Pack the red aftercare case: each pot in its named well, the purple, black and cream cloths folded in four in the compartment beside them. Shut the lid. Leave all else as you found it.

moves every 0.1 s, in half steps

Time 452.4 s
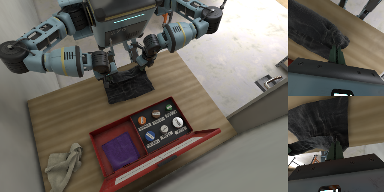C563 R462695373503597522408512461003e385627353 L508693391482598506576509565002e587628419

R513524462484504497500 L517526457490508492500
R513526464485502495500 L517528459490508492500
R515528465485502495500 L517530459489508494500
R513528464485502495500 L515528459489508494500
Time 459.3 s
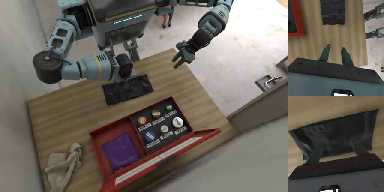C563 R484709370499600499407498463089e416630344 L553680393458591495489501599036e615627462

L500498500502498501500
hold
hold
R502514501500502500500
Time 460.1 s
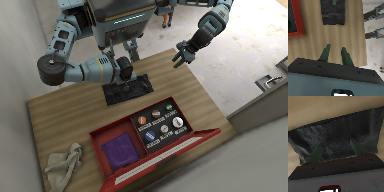C563 R484716371498600500407498464089e418634344 L553680393458591495489500599036e614627462

R500514500
R500512500
R500510500
R500506500
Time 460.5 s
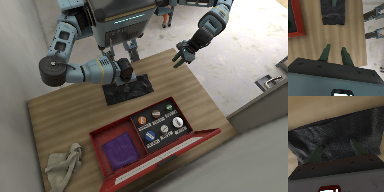C563 R484718371499600500406499465088e418636344 L552680393458591495489500599036e614627462

R500504500500500500503
R500504500500500500503
R500504500500500500497
hold
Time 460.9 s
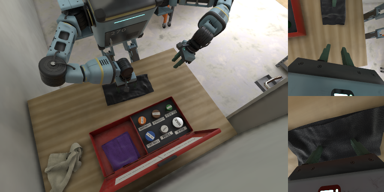C563 R484718371499600500406499465088e418636344 L552680393458591495489500599036e614627462

hold
hold
hold
R498504499500500500494
hold
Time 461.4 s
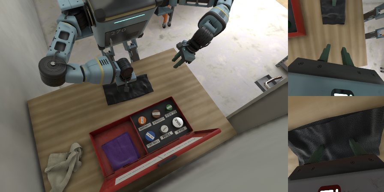C563 R484718371499600499406499465083e418636344 L553680393458591495489500599036e614627462

hold
hold
R500504500500500500492
hold
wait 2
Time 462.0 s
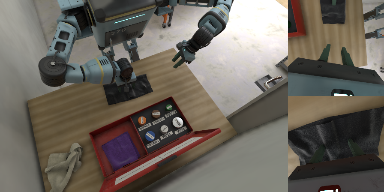C563 R484718371499600499406499465075e418636344 L552680393458591495489500599036e614627462

R500504500500500500492
hold
hold
hold
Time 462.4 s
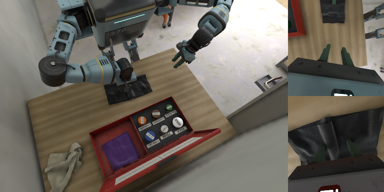C563 R484718371499600499406499465067e418636344 L552680393458591495489500599036e614627462

R498504499500500500493
hold
hold
hold
R500504500500500500492
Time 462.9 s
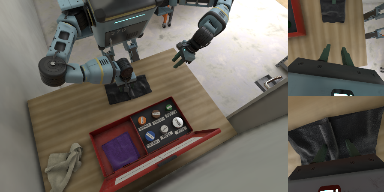C563 R484718371499600499406499465055e418636344 L553680393458591495489500599036e614627462

hold
hold
hold
R500504500500500500492
hold
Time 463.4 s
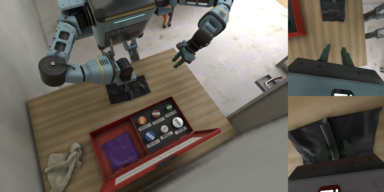C563 R484718371499600499406499465045e418636344 L552680393458591495489500599036e614627462

hold
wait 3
R498492499
R498478499e497478501
R500468500e497472501
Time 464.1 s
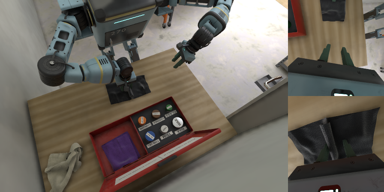C563 R484716371499600499406499465045e418634344 L552680393458591495489500599036e614627462

R501466503500500500494e495480502
R499474502e493488502 Le503502499
R501484498
R498498499
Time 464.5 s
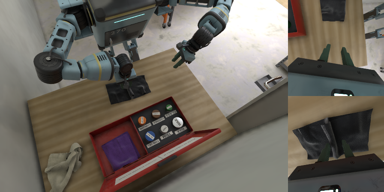C563 R484711371499600499406499465039e417631344 L552680393458591496489499599036e615628462

hold
hold
R500500500500500500481
hold
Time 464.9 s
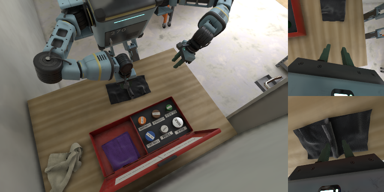C563 R484710371499600499406499465032e417630344 L552680393458591495489500599036e615628462

hold
hold
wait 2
R502506501
R501512503
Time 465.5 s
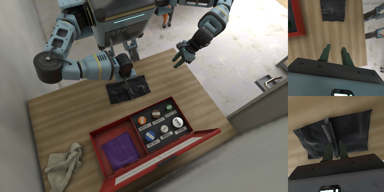C563 R484711371499600499406499465020e417631344 L552680393458591495489500599036e615628462

R499514502
R500514500
R501516498
R500516500
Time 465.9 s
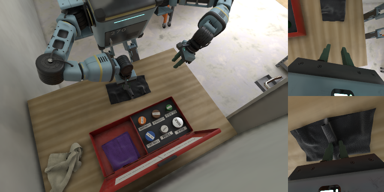C563 R484714371499600499406499465020e417633344 L552680393458591495489500599036e615628462

R500514500
R500514500
R500514500
R500514500
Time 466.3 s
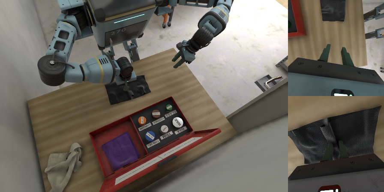C563 R484717371499600499406499465020e418635344 L553680393458591495489500599036e615628462

hold
hold
hold
hold
R500502500500500500495
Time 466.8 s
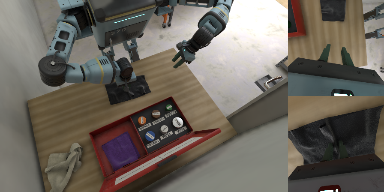C563 R484718371499600499406499465020e418635344 L553680393458591495489500599036e615628462

hold
hold
hold
R498502499499500502495
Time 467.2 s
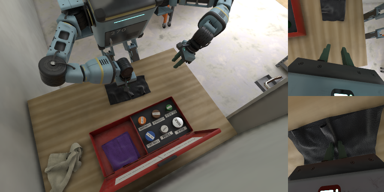C563 R484718371499600499406499465010e418635344 L553680393458591495489500599036e615628462

hold
hold
hold
R500502500500500500497
hold
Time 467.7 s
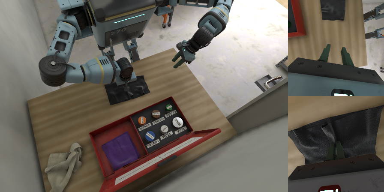C563 R484718371499600499406499465007e418635344 L553680393458591495489500599036e615628462

hold
hold
hold
hold
R500504500
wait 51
R500494500
R500482500
R500474500
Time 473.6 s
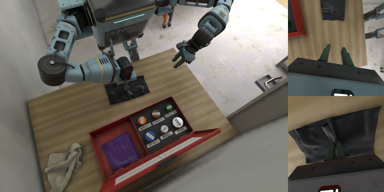C563 R484715371499600499406499465006e418634344 L553680393458591495489500599036e615628462

R500472500e497478501
R500472500
R500470500
R498470499
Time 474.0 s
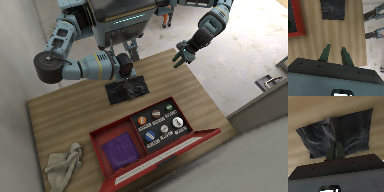C563 R484709371499600499406499465006e417630344 L553680393458591495489500599036e615628462

R498472499
R500474500
R500478500
R500488500
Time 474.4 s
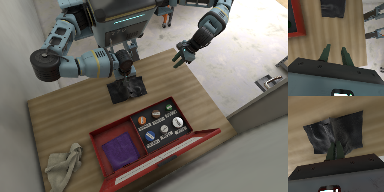C563 R484704371499600499406499465006e416627345 L553680393458591495489500599036e615628462

R500496500
hold
hold
R500488500
R500474500
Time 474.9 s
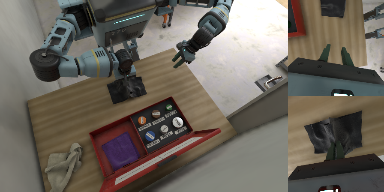C563 R484703371499600499406499465006e415627345 L553680393458591495489500599036e615628462

R500464500
R500462500e495476502
R499460502e495472507
R500460500
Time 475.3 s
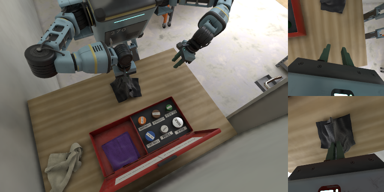C563 R484694371499600499406499465006e414621346 L553680393458591495489500599036e615628462

R500460500
R500458500
R498460499
R497462497
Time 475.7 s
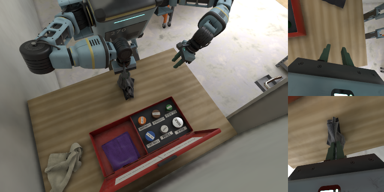C563 R484685371499600499406499465006e412617347 L552680393458591495489500599036e615628462

R496464492500496500500
R494470487500488500500
R492476487502478501500
R491480484500470500500
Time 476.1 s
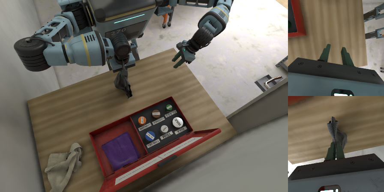C563 R482679369499600500410499457006e409615348 L552680393458591495489500599036e615628462

R490482481500466500500e482496504
R488484481500466500500e481492506
R488484479500466500500e480500503
R487486478500466500500
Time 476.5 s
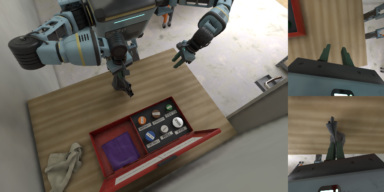C563 R480675365500600500424499435006e405615349 L553680393458591495489500599036e615628462

R487488478499466502500
R487486476497466501500
R489486477500466500500
R487486478500464500500
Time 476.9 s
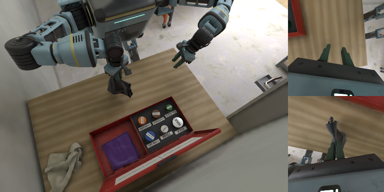C563 R477672360499600499443499418006e401616349 L553680393458591495489500599036e615628462

R487486478500464500490
R487486476500466500500
R487486476500466500500
R487486478498466499500e485498505
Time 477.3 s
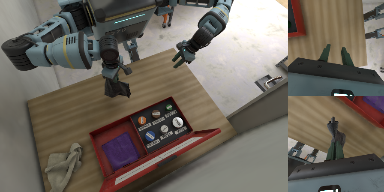C563 R474669355500600500467500406005e397618350 L553680393458591495489500599036e615628462

R487486478498466499500e485498505
R487484476500464500500e488500504
R487486476500464500500
R487486478500466500500
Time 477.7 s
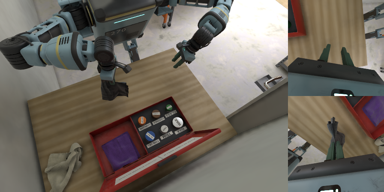C563 R471666350500600500493500400005e394618351 L553680393458591495489500599036e615628462

R487486478499466502500
R488486479499464502500
R487486478500464500500
R487486478500466500500
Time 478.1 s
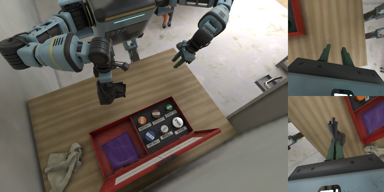C563 R468662345500600500520500402005e392619352 L553680393458591495489500599036e615628462

R490488481500474500500 L500500500
R494492487500480500500
R496496492500488500500
hold
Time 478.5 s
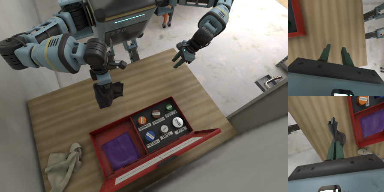C563 R466661342500600500535500406005e391619352 L553680393458591495489500599036e615628462

hold
hold
hold
hold
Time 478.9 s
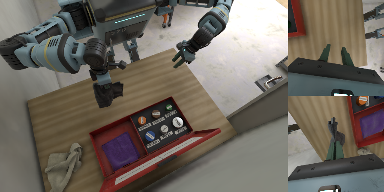C563 R466661342500600500535500406005e391619352 L553680393458591495489500599036e615628462

hold
hold
hold
hold
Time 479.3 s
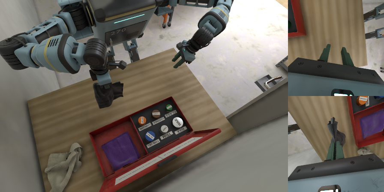C563 R466661342500600500535500406005e391619352 L553680393458591495489500599036e615628462

R494506511502498501500
R485512524506498502500
R474518537509496505500e478504507
R465522549513494507500e476508508
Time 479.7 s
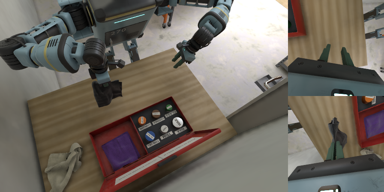C563 R463663347498600504536504407005e388620353 L553680393458591495489500599036e615628462

R463526555514494507500e471512509
R461528556516494508500e471516509
R461526556516494508500e473514510
R463526557516496508500e473514510
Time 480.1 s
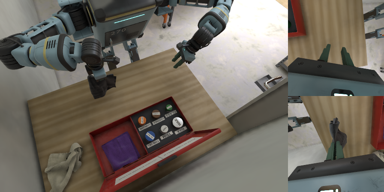C563 R455669360493599515540516410005e382623355 L553680393458591495489500599036e615628462

R462528559516496508500
R463528557516494508500
R469530546513494507500
R475534534509496503500
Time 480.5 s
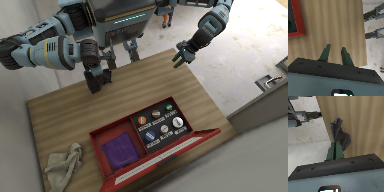C563 R448675372487596525542528414005e378627357 L553680393458591495489500599036e615628462

R483538519506498502500
R489540507
R496542494498500499500
R502544488497500497500
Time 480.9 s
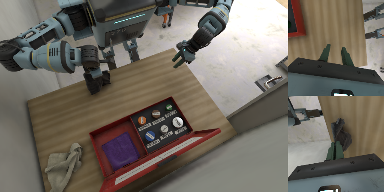C563 R445684374487595527543530415005e375631358 L553680393458591495489500599036e615628462

R510542478493500495500e501510498
R513538471489500494500e505506498
R516534467487500493500e508508496
R516534467489500494500e506512496
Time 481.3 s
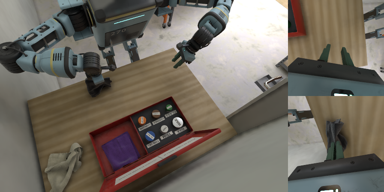C563 R447693368490597521543523413005e376634357 L553680393458591496489500599036e615628462

R516536467489500494500e510510495
R516538467489500494500
R516536467489500494500
R513536469489500494500
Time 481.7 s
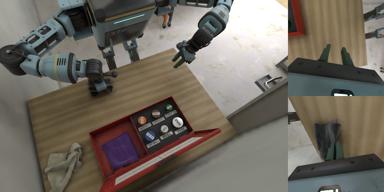C563 R450701361494599513544515411005e378636356 L553680393458591495489500599036e615628462

R516536467489500494500
R516534467489500494500
R517534466489500494500
R517532466489500494500
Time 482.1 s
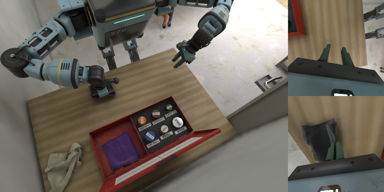C563 R454709354498600505544506411005e379639355 L553680393458591495489500599036e615628462

R517528464491500495500
R516520461492500497500
R517514459
R517510459498500499500e516494491
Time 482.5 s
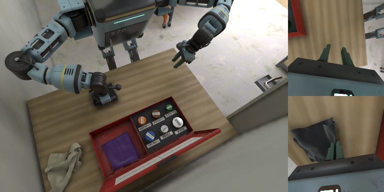C563 R457714345500600500544501410005e383642353 L553680393458591495489500599036e615628462

R517506459
R515502459
R514504460
R517504459
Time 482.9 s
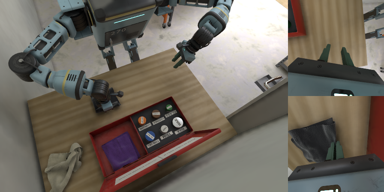C563 R460715336500600500544500410005e387641351 L553680393458591495489500599036e615628462

R517504459
R517502459
R515502459
R514504460
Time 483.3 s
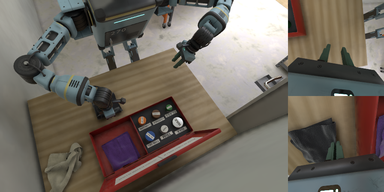C563 R463715327500600500544500410005e392642349 L553680393458591495489500599036e615628462

R515504465
R513504471
R506502483
hold
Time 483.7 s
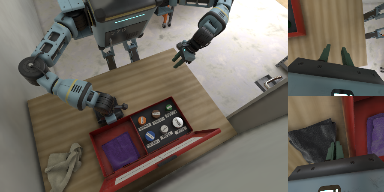C563 R466716321500600500545500410005e396642348 L553680393458591495489500599036e615628462

hold
R499490497
R499476496
R500466494
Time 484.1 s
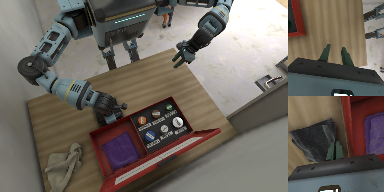C563 R465713320500600500545500410005e396641348 L553680393458591495489500599036e615628462

R500460494
R500456494e500476500
R500458494
R501458490
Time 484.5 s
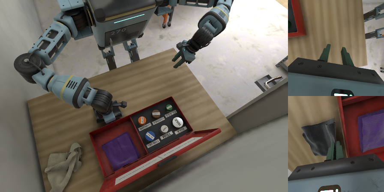C563 R465704319500600500544500410005e395637348 L553680393458591495489500599036e615628462

R503460486
R507460481498500499500
R505464479496500499500
R507466475
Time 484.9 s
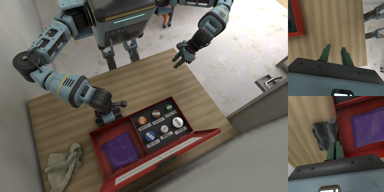C563 R466696315500600499544499410005e396634348 L553680393458591495489500599036e615628462

R508468473497500497500
R510468472
R509468474496500499500
R511470476496500499500
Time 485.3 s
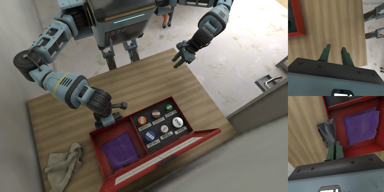C563 R468689309502600497544496410005e399632347 L553680393458591495489500599036e615628462

R511470476496498499500
R511470476494500498500
R511472476494500498500
R511472476497500497500
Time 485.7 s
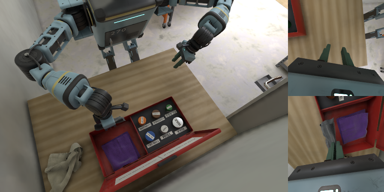C563 R470682304503600493544493411005e402629346 L553680393458591495489500599036e615628462

R511470476497500497500
R511470474496500499500
R511470476494500498500
R511470476e517482500
